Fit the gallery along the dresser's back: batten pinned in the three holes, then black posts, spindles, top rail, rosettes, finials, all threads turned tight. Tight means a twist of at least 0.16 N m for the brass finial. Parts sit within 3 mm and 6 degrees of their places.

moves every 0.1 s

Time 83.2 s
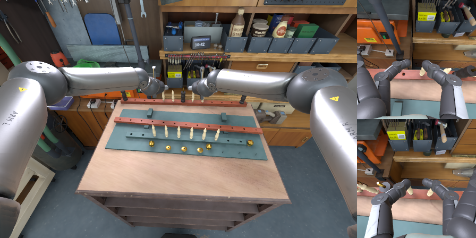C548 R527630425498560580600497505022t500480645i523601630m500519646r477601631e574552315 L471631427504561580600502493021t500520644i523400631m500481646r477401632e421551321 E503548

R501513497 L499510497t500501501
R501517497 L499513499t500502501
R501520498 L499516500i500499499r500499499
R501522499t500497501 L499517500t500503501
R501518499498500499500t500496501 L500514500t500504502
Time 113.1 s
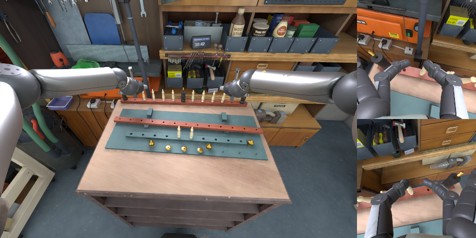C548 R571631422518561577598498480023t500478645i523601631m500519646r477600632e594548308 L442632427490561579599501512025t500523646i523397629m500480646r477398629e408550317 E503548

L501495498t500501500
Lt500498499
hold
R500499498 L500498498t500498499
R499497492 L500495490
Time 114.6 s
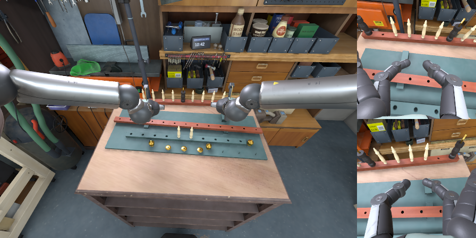C548 R551626385506561579600499493022t500479645i523601631m500519646r477600631e606540301 L470628384503561579600501495024t500522645i523397629m500480646r477398629e401545314 E503548

R475498461499495501500 L533499455499505499500
R476499460499496500500 L534500455499505500500
R476498461500496500500 L534500456500506500500e527504512
R476499461500495500500 L534500455500506500500e534504513
R475499461500495501500 L533501456500505500500e542506513
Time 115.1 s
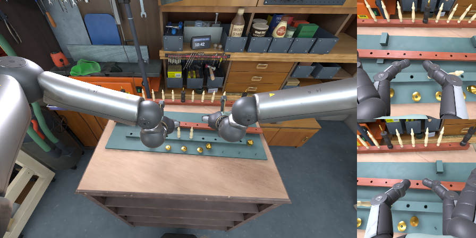C548 R538626364499561579600500502022t500479645i523601631m500519646r477600631e605540302 L488629360513562578599500484024t500522645i523397629m500480646r477398629e413548319 E503548

R477498464500496501500 L531510465499504500500e547501512
R481498468499496500500 L527518477500503500500e541504508
R485498477 L516519493500502500500e518509504
R489499485500498500500 L506517502e497515500
R494501493 L499510504
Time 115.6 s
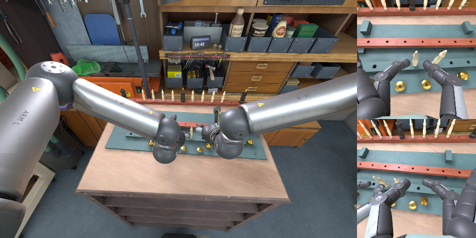C548 R530626352494562578600501507022t500479645i523601631m500519646r477600631e597540307 L498637354516562577598500480024t500522645i523397629m500480646r477398629e428552323 E503548

R497498498
hold
hold
hold
hold
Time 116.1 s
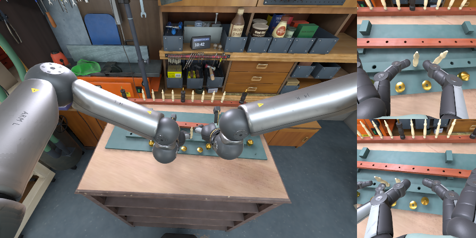C548 R530626352494562578600500507022t500479645i523601631m500519646r477600631e597540307 L498637354516562577598500480024t500522645i523397629m500480646r477398629e427553323 E503548

hold
R498499498
hold
hold
hold
L501503503
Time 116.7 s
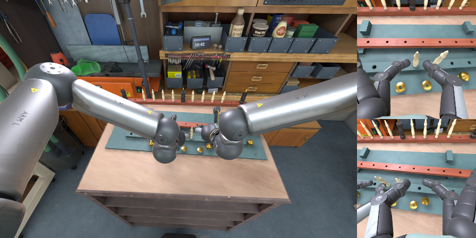C548 R530626352494562578600500507022t500479645i523601631m500519646r477600631e597540307 L498637354516562577598500480024t500522645i523397629m500480646r477398629e427553323 E503548

L501507507
L501508508
L501507508
L501504504
hold
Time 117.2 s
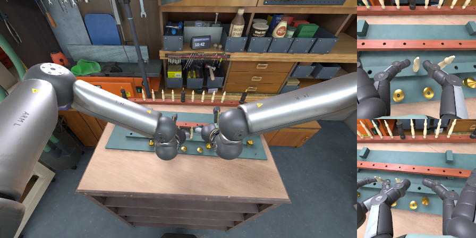C548 R530626352494562578600500507022t500479645i523601631m500519646r477600631e597540307 L498641358516562577598500480024t500522645i523397629m500480646r477398629e427553323 E503548

L500499498
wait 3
Lt500496500m500503500
Lt500495500m500505500
Lt500495500
Lt500495500m500505500
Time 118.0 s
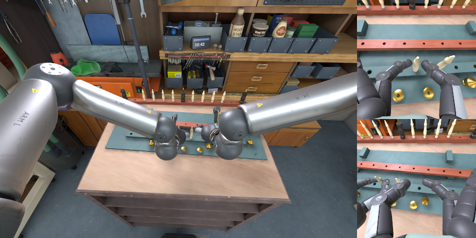C548 R530626352494562578600500507022t500479645i523601631m500519646r477600631e597540307 L498641358516562577598500480016t500518645i523397629m500484646r477398629e427553323 E503548

Lt500495500m500505500
Lt500495500m500505500
Lt500499500m500501500
Lt500495497i500502502m500509496r500502502
Lt500490495i500506505m500516492r500504504
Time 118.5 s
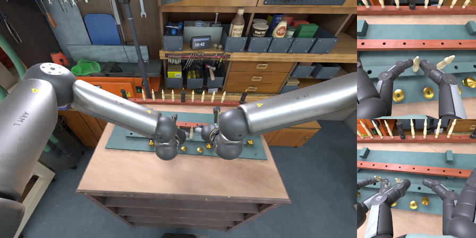C548 R530626352494562578600500507022t500479645i523601631m500519646r477600631e597540307 L498641358516562577598500480010t500515645i523398629m500487647r477398629e427553323 E503548

Lt500487494i500506505m500521490r500506505
L500494499i500506505m500519491r500506505
R499498498 L500485499t500487495i500506505m500519491r500506505
R499497498 L496477502500499500500i500507505r500506505
L490472507500498500500i500507505r500507505
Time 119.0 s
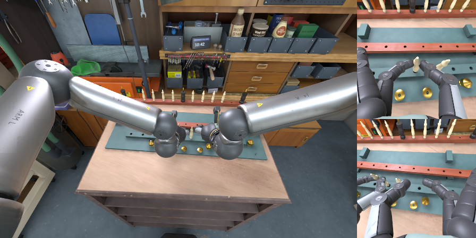C548 R530625351494562578600500507022t500479645i523601631m500519646r477600631e596540307 L498636359516562577598499480007t500513644i523407637m500488646r477406636e425550322 E503548

R498498498 L480477517500497500500i500507504
R497498499 L470488528500495500500i500507504
R494499499 L462498535500493500500i500506503r500504502
R492500499 L461501536501493500500i500506503r500504502
R491502499 L461500536501494500500i500505503r500504502
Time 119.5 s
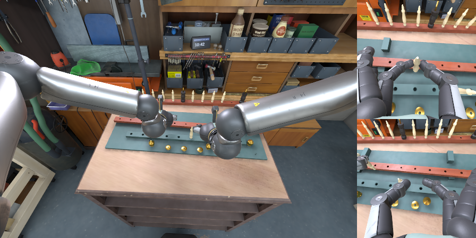C548 R528625352494562578600500507022t500479645i523601631m500519646r477600631e594540308 L482631374508562578600500490007t500513645i523417643m500488646r477414641e412545318 E503548

R490503498 L461499536500494500500i500505502r500505502
R488503498 L462499535500493500500
R487504498e481502508 L462500535500493500500r500505502
R485505499 L461501535500493500500
R485507499 L462500535501494500500
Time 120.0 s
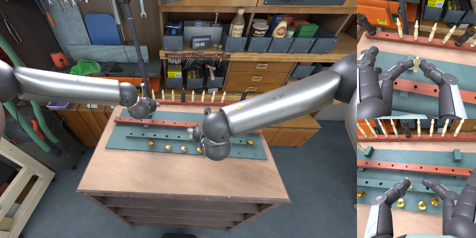C548 R521628352494562578600500507022t500479645i523601631m500519646r477600631e585542312 L461631394498562578600500503007t500513645i523422645m500488646r477420644e402544314 E503548

R487509499 L462500536501493500500
R490511499 L463500535500493500500
R494511498 L464499535500494500500
R496510498 L463499535500494500500
R498509498 L468502534501494500500
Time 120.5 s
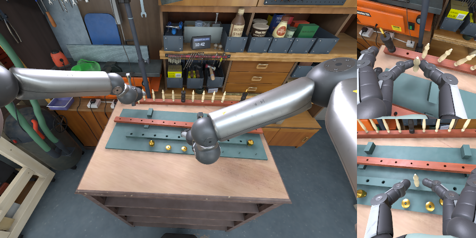C548 R516634352494562578600500507022t500479645i523601631m500519646r477600631e579547314 L440632414489562577599500515007t500513645i523422645m500488646r477421644e401546314 E503548

R499507498 L475508534501495500500
R500505498 L485511528500497500500
R501504498 L495510519
L500507510
L502503502
